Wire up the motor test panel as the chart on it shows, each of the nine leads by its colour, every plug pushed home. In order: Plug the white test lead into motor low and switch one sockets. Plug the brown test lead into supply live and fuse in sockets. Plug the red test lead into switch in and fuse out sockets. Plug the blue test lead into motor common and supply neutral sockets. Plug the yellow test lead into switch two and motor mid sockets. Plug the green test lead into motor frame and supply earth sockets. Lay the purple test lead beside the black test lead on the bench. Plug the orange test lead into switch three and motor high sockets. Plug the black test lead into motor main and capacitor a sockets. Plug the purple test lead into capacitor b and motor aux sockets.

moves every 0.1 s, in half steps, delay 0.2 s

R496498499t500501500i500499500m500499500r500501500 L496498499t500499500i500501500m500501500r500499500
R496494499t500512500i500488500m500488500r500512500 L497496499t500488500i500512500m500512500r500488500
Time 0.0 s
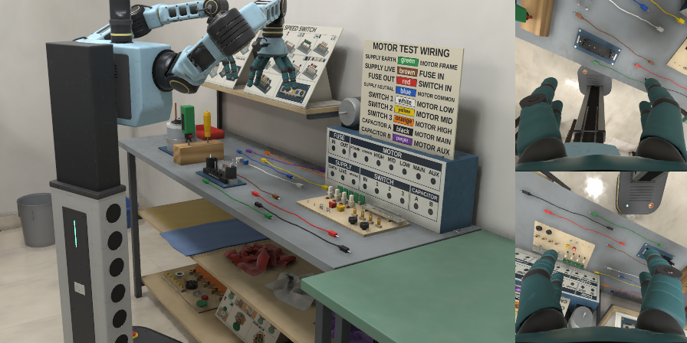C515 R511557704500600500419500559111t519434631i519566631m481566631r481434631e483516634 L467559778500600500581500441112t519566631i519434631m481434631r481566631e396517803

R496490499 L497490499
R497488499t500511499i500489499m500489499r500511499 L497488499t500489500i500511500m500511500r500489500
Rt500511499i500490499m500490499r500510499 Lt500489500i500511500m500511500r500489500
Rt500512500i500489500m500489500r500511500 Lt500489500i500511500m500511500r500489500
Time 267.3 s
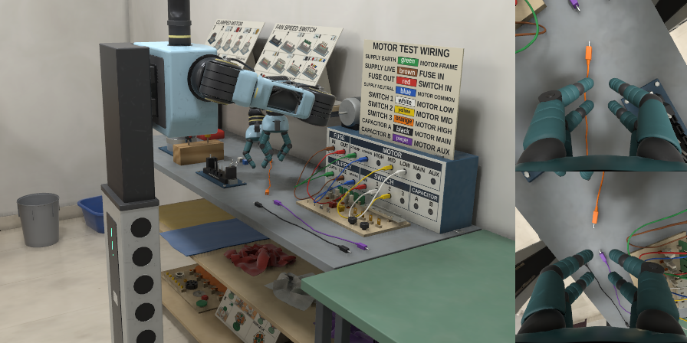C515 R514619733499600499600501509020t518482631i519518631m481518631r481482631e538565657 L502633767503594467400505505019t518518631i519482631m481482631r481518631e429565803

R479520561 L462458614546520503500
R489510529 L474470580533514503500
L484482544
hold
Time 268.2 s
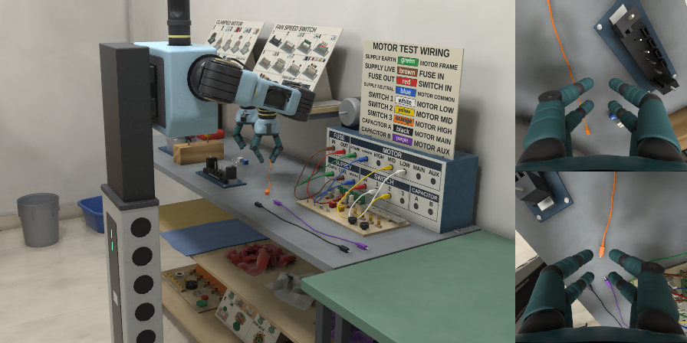C515 R509624749500600500600500509020t518482631i519518631m481518631r481482631e527566674 L493624794500600500402500520019t518518631i519482631m481482631r481518631e419557805

R503540497499516498500
R506566498499524498500
R506584500500528500500
R504592501502526499500
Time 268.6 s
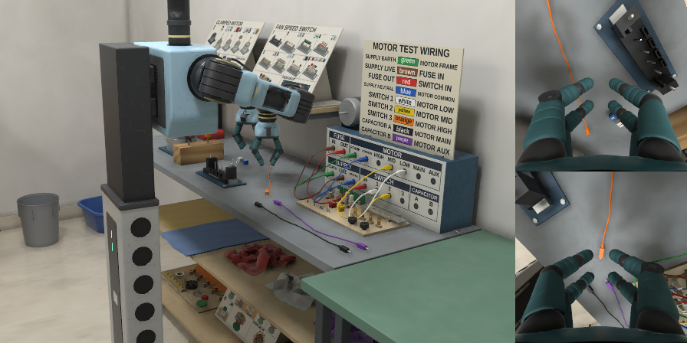C515 R509628749500600500600500504020t518482631i519518631m481518631r481482631e526567674 L493624794500600500402500520019t518518631i519482631m481482631r481518631e419557805

R502590499502520499500
R501578497
R499564498
R499546498
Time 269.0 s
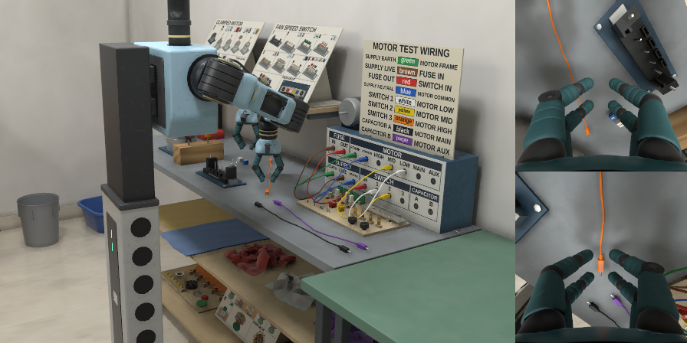C515 R510643750500600500600500490020t518482631i519518631m481518631r481482631e522574675 L493624794500600500402500520019t518518631i519482631m481482631r481518631e419557805

R499530496
R499516496
hold
hold
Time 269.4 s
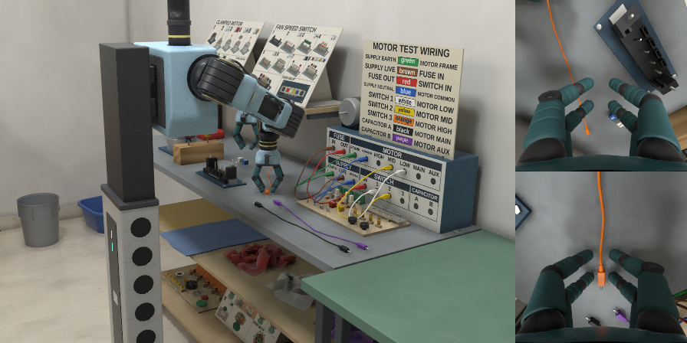C515 R510650750500600500599500489020t518482631i519518631m481518631r481482631e519577676 L493624794500600500402500520019t518518631i519482631m481482631r481518631e419557805

R501502497
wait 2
Rt500505500i500495500m500495500r500505500
R499504498
Rt500506500i500495500m500495500r500505500
R499504496t500506500i500495500m500494500r500505500
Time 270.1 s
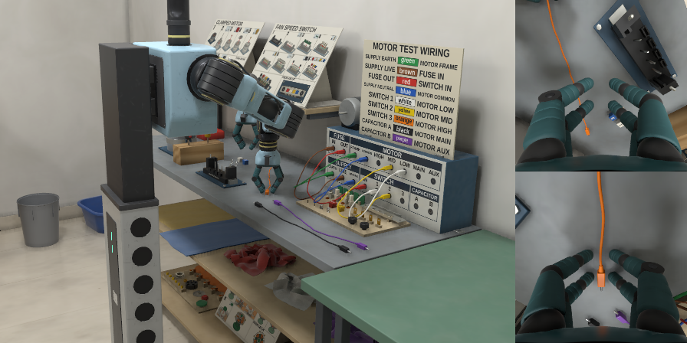C515 R510651750500600500599500489018t518483631i519518631m481517631r481482631e519578675 L493624794500600500402500520019t518518631i519482631m481482631r481518631e419557805

Rt500505500i500495500r500505500
Rt500506500i500495500m500494500r500505500
Rt500506500i500495500m500499500r500501500
Rt500506500i500495500
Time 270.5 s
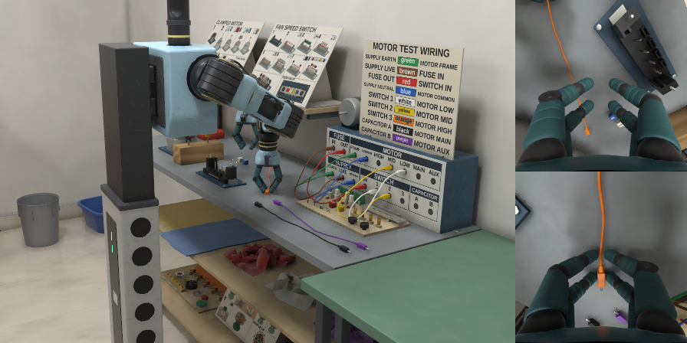C515 R510651750500600500599500489005t518490631i519511631m481513632r481487631e519578676 L493624794500600500402500520019t518518631i519482631m481482631r481518631e419557805

Rt500506500i500495500r500500499
Rt500506499i500493499m500499499
Ri500492499
Ri500491498
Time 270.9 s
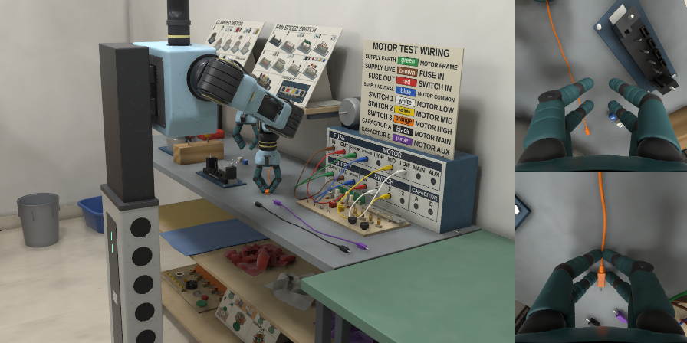C515 R510650750500600500599500489000t518495632i519509632m481514632r481487632e519578676 L493624794500600500402500520019t518518631i519482631m481482631r481518631e419557805

Rt500513493i500482491m500483493r500516493
Rt500523486i500469479m500470483r500530483
Rt500529480i500460468m500462473r500538474
Ri500461469
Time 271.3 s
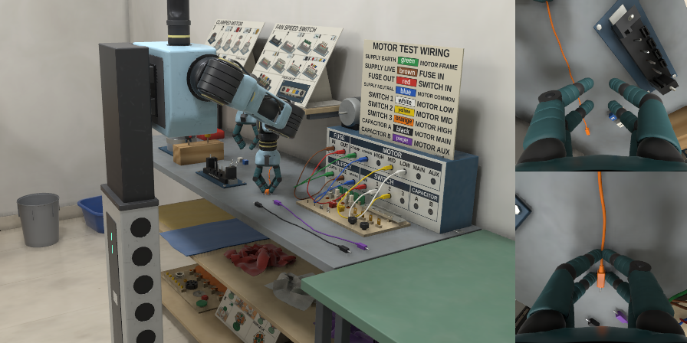C515 R511650750501600501599499489000t518495633i519508633m481512631r481488631e519578675 L493624794500600500402500520019t518518631i519482631m481482631r481518631e419557805

L499498498
hold
R497498497e501492504
R497492497
R497478499
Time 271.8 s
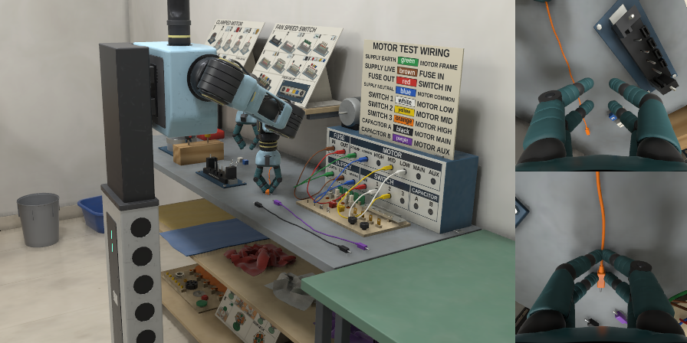C515 R511651750501600501599499489000t518497631i519507632m481511631r481489630e519578675 L493624794500600500402500520019t518518631i519482631m481482631r481518631e419557805

R500466500
R500456500
R500456500
R498466501
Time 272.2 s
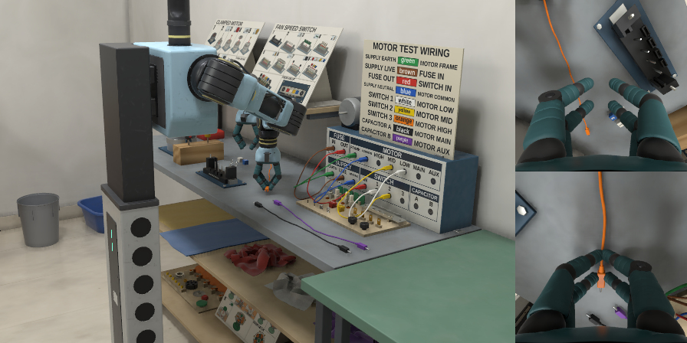C515 R510647750500600500599500489000t518497631i519507632m481511631r481489630e520576675 L493624794500600500402500520019t518518631i519482631m481482631r481518631e419557805

hold
hold
R499498498
hold
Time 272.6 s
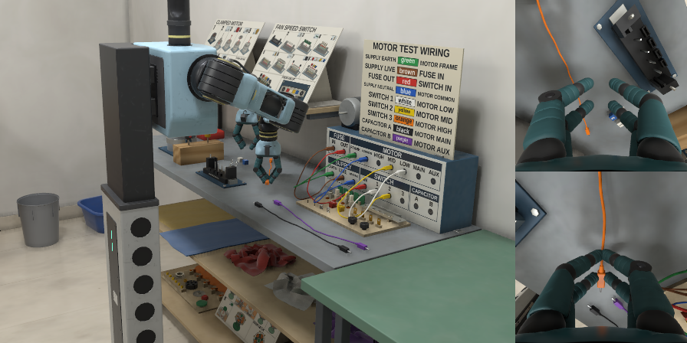C515 R510642751500600500599500489000t518497631i519507632m481511631r481489630e522574675 L493624794500600500402500520019t518518631i519482631m481482631r481518631e419557805

hold
R498498494500498500500 L502498495
R489494483500490500500 L523500481
R481490466500478500500 L545500467
R470486445500470500500 L568498452
R463486428498468501500 L572498446502502499500
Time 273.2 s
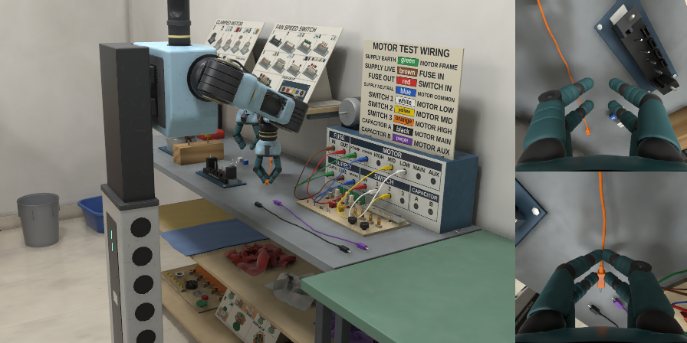C515 R510642750500600500600500490000t518497631i519507632m481511631r481489630e522574675 L494624793500600500402500520019t518518631i519482631m481482631r481518631e420557805

R457490416498474501500e539502448 L556498456e564514494
R452494409498484501500e537502444 L536498470
R451496405498492501500
R451498405498496501500 L504498494
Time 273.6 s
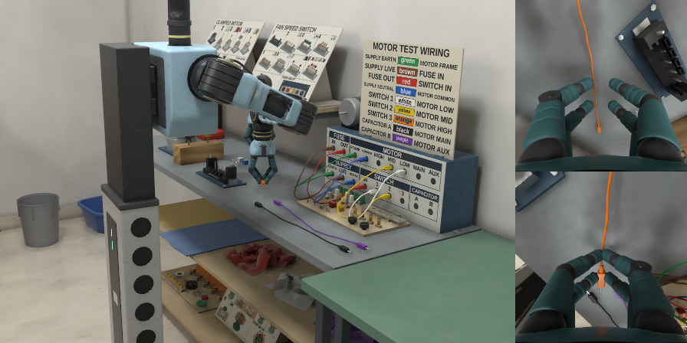C515 R505640740501600500600499507000t518497631i519507632m481511631r481489630e528574668 L505624786499600500402499521019t518518631i519482631m481482631r481518631e431561804

R453500404499496503500
R453500404
R453500404
R453500404498498501500
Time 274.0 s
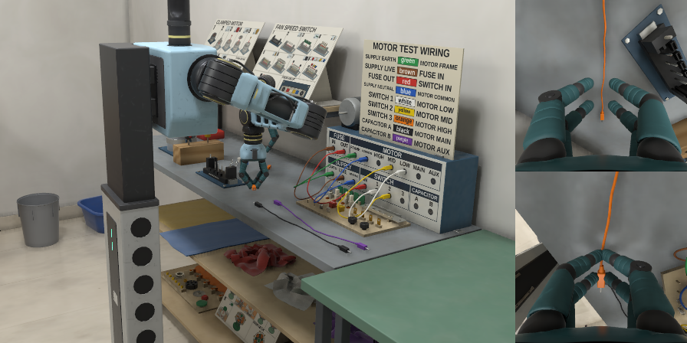C515 R497640725501600501599499511000t518497631i519507632m481511631r481489630e533575658 L507624785500600500402500521019t518518631i519482631m481482631r481518631e434561804

R453500406e512506455
R455500410498496501500e510504458
R461500421e507502466
R469500437
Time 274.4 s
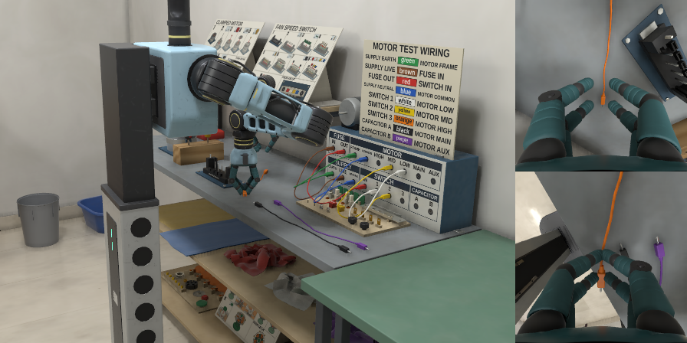C515 R489640710500600501599500513000t518497631i519507632m481511631r481489630e536577649 L507624784500600500402500521019t518518631i519482631m481482631r481518631e434561804

R479500459
hold
hold
R499500496
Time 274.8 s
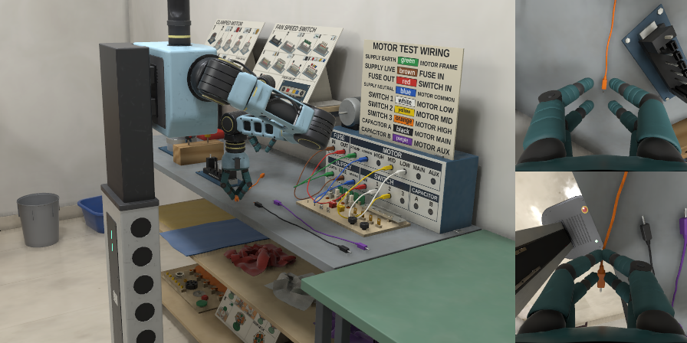C515 R484640699500600501599500514000t518497631i519507632m481511631r481489630e537578644 L507624784500600500402500521019t518518631i519482631m481482631r481518631e434561804

hold
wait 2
L496518499500502500500
L492540503500506500500
L489568504500510500500
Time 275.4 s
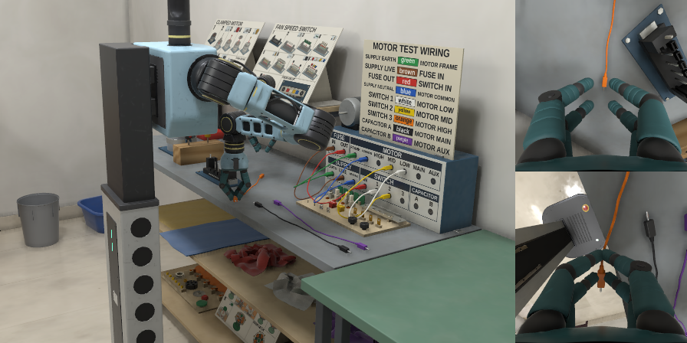C515 R483640698500600500599500514000t518497631i519507632m481511631r481489630e537578644 L507624785500600500402500521019t518518631i519482631m481482631r481518631e434561804

L487584505499512498500
L487592505499510498500
L491590503501508497500
L494578500
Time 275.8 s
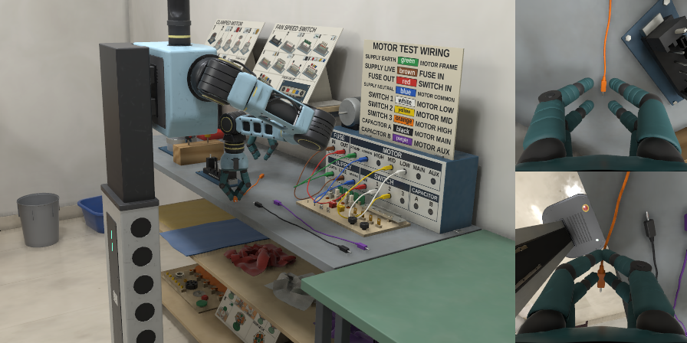C515 R483640698500600500599500514000t518497631i519507632m481511631r481489630e537578644 L506633785500600500403500525019t518518631i519482631m481482631r481518631e433563803

L496564499502502499500
L497546499
L499530498
L499516498
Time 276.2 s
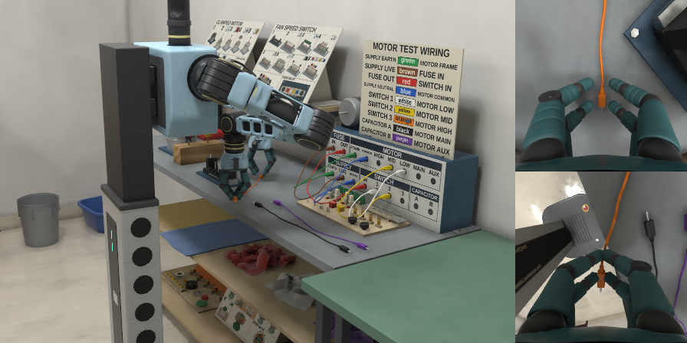C515 R483640698500600500599500514000t518497631i519507632m481511631r481489630e537578644 L505647786500600500404500528019t518518631i519482631m481482631r481518631e434568802

hold
Li500499500
hold
hold
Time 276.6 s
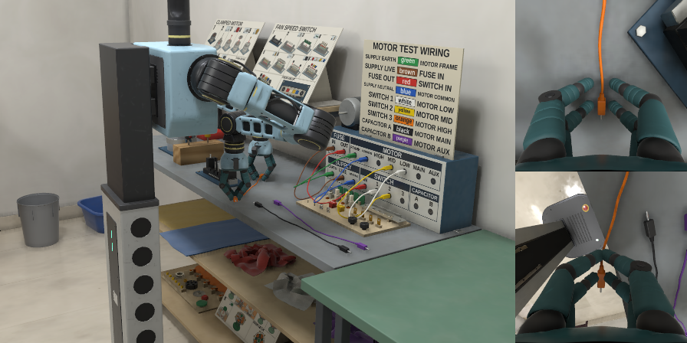C515 R483640698500600500599500514000t518497631i519507632m481511631r481489630e537578644 L505651786500600500404500528019t518518631i519483631m481482631r481518631e434570801

hold
Lt501500500
Lm500501500
hold
L499500496t500501500
L499496496
L496498495
L496502495r500499500
hold
L499504496m500499500
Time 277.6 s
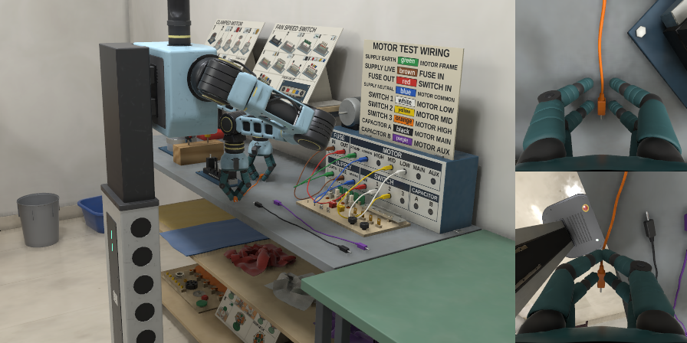C515 R484640698500600500599500514000t518497631i519507632m481511631r481489630e537578644 L505651786500600500404500528020t519518631i519482631m481482631r481518631e434570801

hold
Lt500500501
Lr500501500
hold
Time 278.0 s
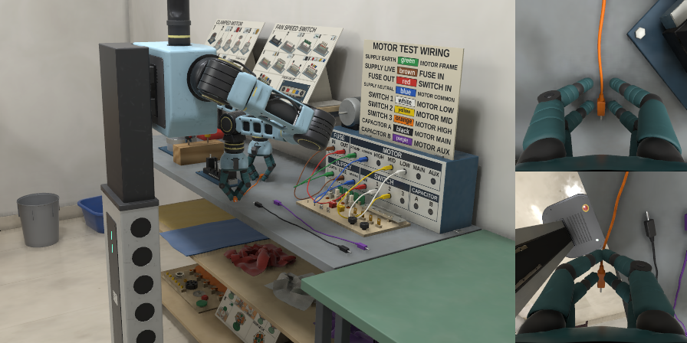C515 R483640698500600500599500514000t518497631i519507632m481511631r481489630e537578644 L504651786500600500404500528020t519518631i519482631m481482631r481518631e434570801

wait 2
Lt500495500i500504500m500505500r500495500
hold
L499506498t500494500i500505500
L501506497t500494500i500505500m500505500r500495500
Lt500494500i500504500m500505500r500495500
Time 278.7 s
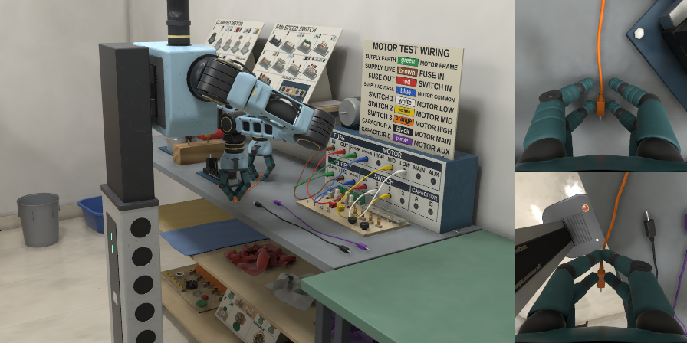C515 R483640698500600500599500514000t518497631i519507632m481511631r481489630e537578644 L504651786500600500404500528016t519516631i519484631m481485631r481515631e434570801

Lt500494499i500505500m500502500r500498500
Lt500494500i500505501m500499500r500500499
Lt500494500
Lt500495500i500505500m500499500r500499500
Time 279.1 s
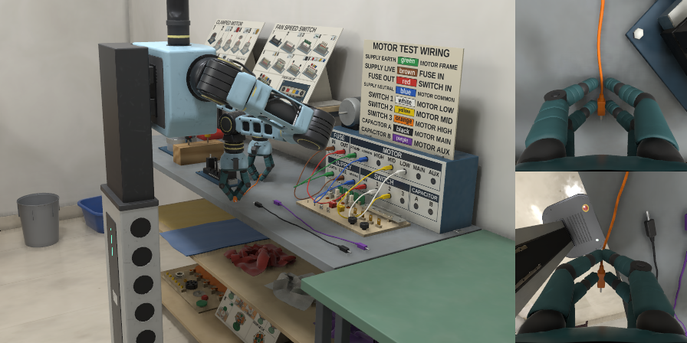C515 R483640698500600500599500514000t518497631i519507632m481511631r481489630e537578644 L504651786500600500404500528005t519511631i519489631m481488631r481513632e434570801

Lt500494500i500506500
Lt500494499
Lt500493499i500507499
Lt500492496i500511495m500509497r500491497
